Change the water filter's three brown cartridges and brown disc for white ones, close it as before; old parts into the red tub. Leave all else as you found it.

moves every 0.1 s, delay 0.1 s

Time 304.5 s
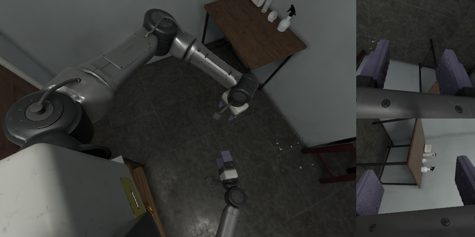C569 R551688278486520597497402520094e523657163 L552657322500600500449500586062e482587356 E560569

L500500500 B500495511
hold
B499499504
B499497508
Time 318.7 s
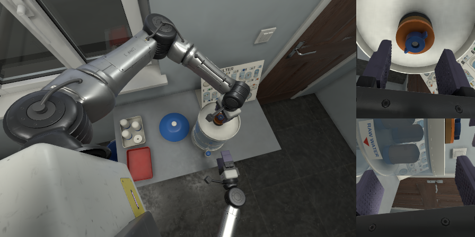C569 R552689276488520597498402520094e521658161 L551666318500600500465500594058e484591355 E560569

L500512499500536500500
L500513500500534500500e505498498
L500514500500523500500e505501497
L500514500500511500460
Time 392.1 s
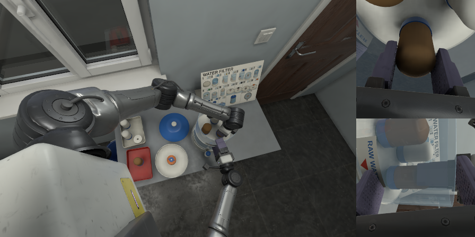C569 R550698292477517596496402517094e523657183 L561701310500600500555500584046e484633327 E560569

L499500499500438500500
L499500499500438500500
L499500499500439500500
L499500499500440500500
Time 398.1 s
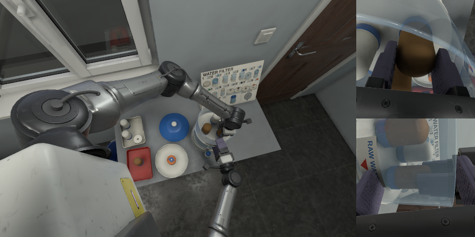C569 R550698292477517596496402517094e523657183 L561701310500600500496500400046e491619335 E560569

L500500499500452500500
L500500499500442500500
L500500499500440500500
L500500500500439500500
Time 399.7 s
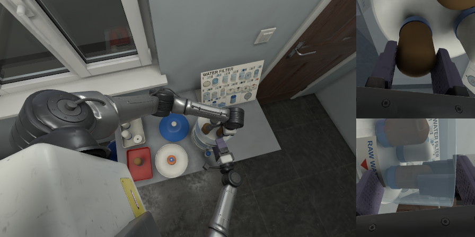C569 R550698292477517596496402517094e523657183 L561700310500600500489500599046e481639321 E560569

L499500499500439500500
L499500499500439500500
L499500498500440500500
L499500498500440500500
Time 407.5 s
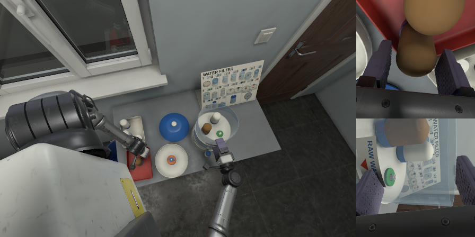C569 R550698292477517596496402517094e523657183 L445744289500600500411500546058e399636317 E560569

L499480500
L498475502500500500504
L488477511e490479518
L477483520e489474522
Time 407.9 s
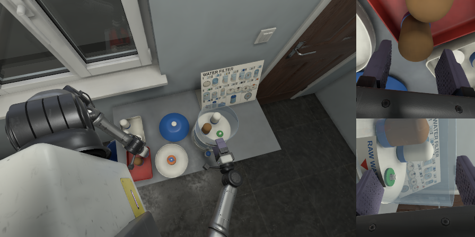C569 R550698292477517596496402517094e523657183 L445736289500600500411500546058e396632321 E560569

L469492529e490473521
L466500531e491475517
L465503533e493478515
L464503533e494479513
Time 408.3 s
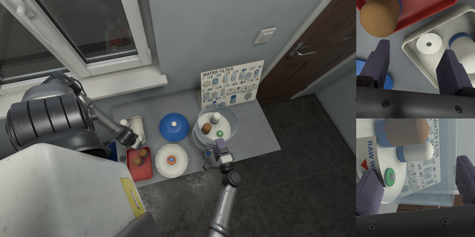C569 R550698292477517596496402517094e523657183 L433732300500600500411500547062e392621329 E560569

L465503532e496481512
L467503530
L474503524
L482502516
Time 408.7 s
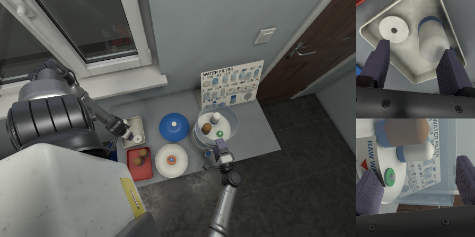C569 R550698292477517596496402517094e523657183 L418733314500600500411500546062e390613334 E560569

L491501507
hold
hold
hold
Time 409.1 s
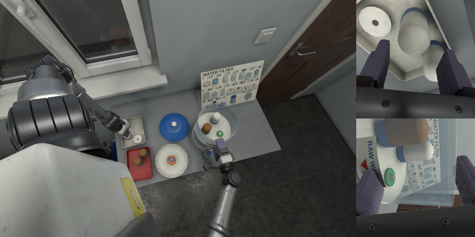C569 R550698292477517596496402517094e523657183 L414734319500600500411500546062e390611335 E560569

hold
hold
hold
L500501499
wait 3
L500509499
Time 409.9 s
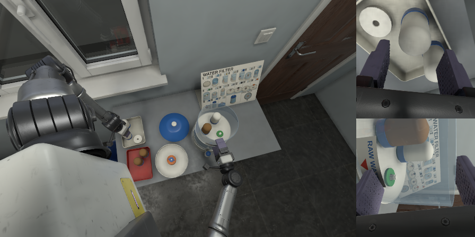C569 R550698292477517596496402517094e523657183 L414734319500600500411500546062e390612335 E560569

L500519500
L500524499
L500521500500500500473
L500513500
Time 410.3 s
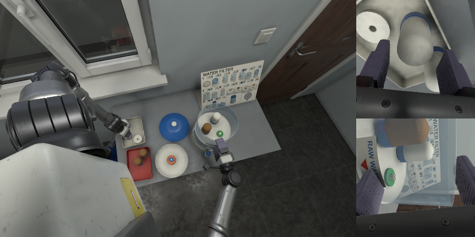C569 R550698292477517596496402517094e523657183 L414741319500600500411500546062e391617332 E560569

hold
hold
hold
hold
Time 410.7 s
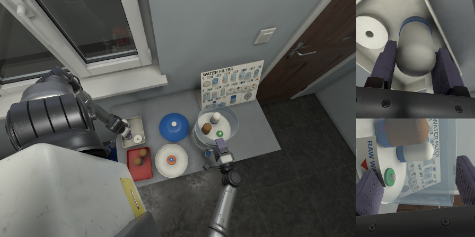C569 R550698292477517596496402517094e523657183 L414744319500600500411500546047e392620331 E560569

L500498499
L499489499
L499477500
L498462500
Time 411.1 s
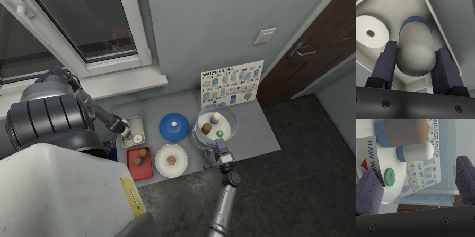C569 R550698292477517596496402517094e523657183 L414742319500600500411500546046e392618332 E560569

L501450500
L508446500500498500500e499457526
L518450500500496500500
L531458500500493500500
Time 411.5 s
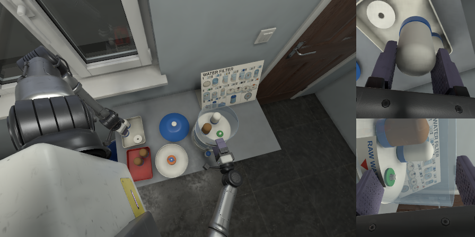C569 R550698292477517596496402517094e523657183 L416723319500600500411500545046e389602340 E560569

L541466500500490500500
L548472500500488499500
L550474500500488499500
L550475500500488500500
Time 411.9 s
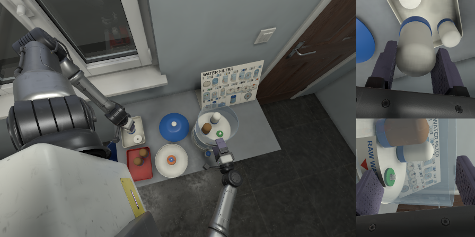C569 R550698292477517596496402517094e523657183 L432707319500600500406500533046e393595347 E560569

L550475500499488500500
L550475499499488500500
L550475500500489500500
L550475500500488499500
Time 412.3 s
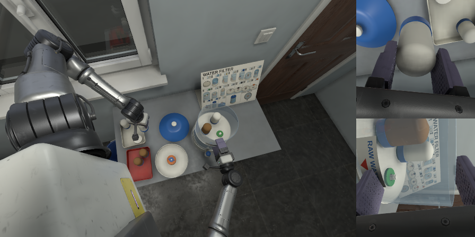C569 R550698292477517596496402517094e523657183 L454696319499600500401500515046e396599348 E560569

L549475500500488499500
L549474500500488500500
L550474500500488500500e528531497
L550475500500488500500e533531497
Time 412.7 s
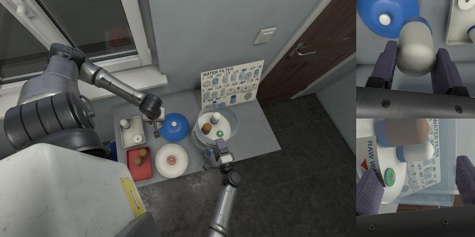C569 R550698292477517596496402517094e523657183 L475685319500600500400500498046e403610346 E560569

L550475500500488500500
L550475500500488500500
L550475500501488500500
L551477499501488500500
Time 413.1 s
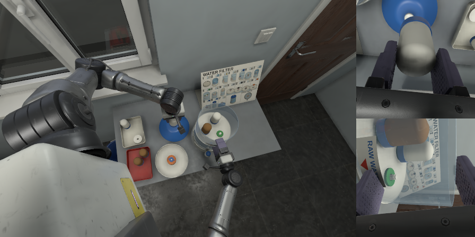C569 R550698292477517596496402517094e523657183 L497674318500600499402500480046e419624344 E560569

L551480498500488500500
L553487495500488499500
L554494493500488499500e556514488
L555499490500489500500e556503493
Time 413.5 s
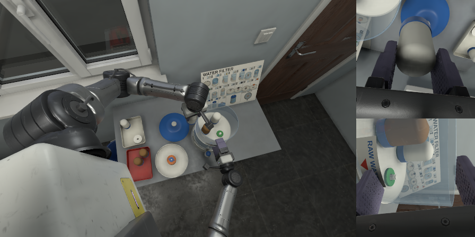C569 R550698292477517596496402517094e523657183 L519665317500600500407500462046e442634339 E560569

L555499491500489500500e555500491
L554499491500488499500e553502484
L553502490500487499500e550503479
L550511491500482500500e544503475
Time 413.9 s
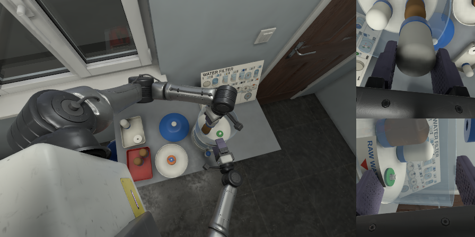C569 R550698292477517596496402517094e523657183 L543665313500600500415500447046e466635334 E560569

L543523492500475500500e535508470
L525539495500468499500e516517467
L508551498501463499500
L499555499501463500500
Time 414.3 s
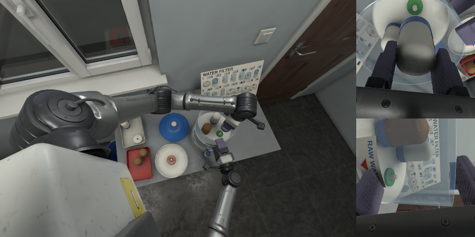C569 R550698292477517596496402517094e523657183 L561674310500600499439499420046e481639321 E560569

L498549500500467500500e495520466
L498537501500477499500e496517467
L497526500500488499500e497512474
L497519501501496500500e499508481
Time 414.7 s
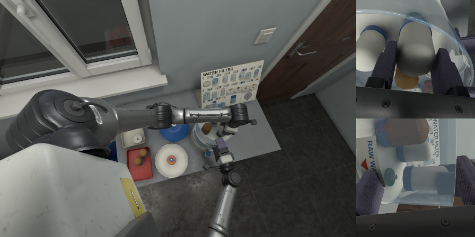C569 R550698292477517596496402517094e523657183 L562694309500600499481499402046e480647307 E560569

L498516500e500507484
L498510500e500504490
hold
hold
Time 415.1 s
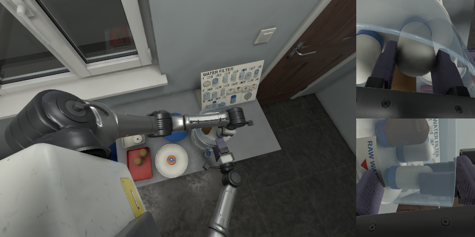C569 R550698292477517596496402517094e523657183 L561700310500600500485500401046e480649301 E560569

hold
L500501500500523500500
L500501500500547500500
L500501500500557500500e499491525
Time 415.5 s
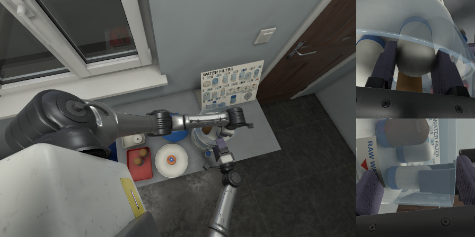C569 R550698292477517596496402517094e523657183 L561700310500600500463500407046e480649302 E560569

L500501499500558500500
L500501499500558500500
L500501499500558500500
L499500499500558500500e502487522
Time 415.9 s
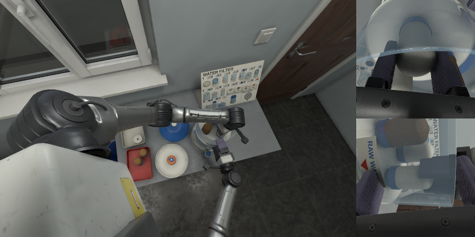C569 R550698292477517596496402517094e523657183 L561700310500600500406500466046e480645311 E560569

L499500499500558500500
L499500499500557500500
L499500499500557500500
L499500499500557500500
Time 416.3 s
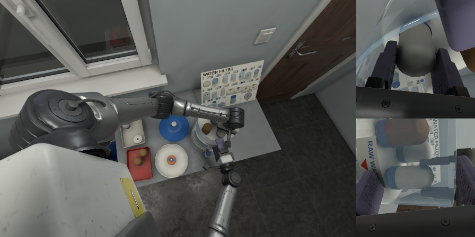C569 R550698292477517596496402517094e523657183 L561700310500600500413500548046e481640320 E560569

L499500499500557500500
L499500499500557500500e506485515
L499500500500557500500
L499500500500557500500
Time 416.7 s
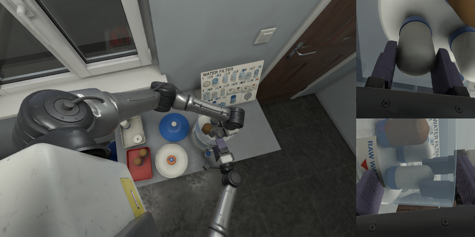C569 R550698292477517596496402517094e523657183 L561700310500600500479500598046e483634326 E560569

L499500500500557500500
L499499500500557500500
L499499500500556500500
L499499500500557500500
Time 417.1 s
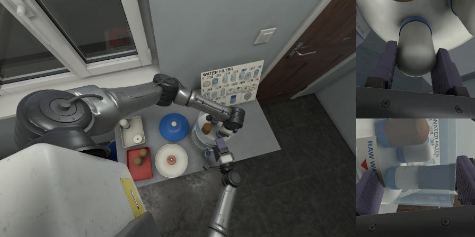C569 R550698292477517596496402517094e523657183 L561700310500600500559500581046e486629330 E560569

L499499500500557500500
L499499500500557500500
L499499500500557500500e508486508
L499499500500557500500
